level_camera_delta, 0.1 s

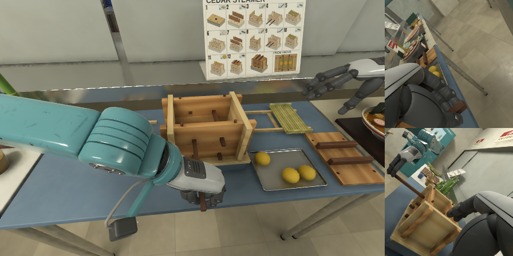R 339 242 340, -40 91 4, -91 -41 9, 96, tips 15 -12 123, 24 101 126, 7 106 126. L 20 347 139, 3 100 4, -99 3 -14, 7, tips 15 -36 125, 25 -58 125, 7 -59 125. Base. Head -5 45. Camera 499, 0 70 71, 100 0 0

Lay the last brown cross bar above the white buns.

R500500500t500500500i500504499m500500500 L499500506500500500493t500487496i499505498m499507497 E500500
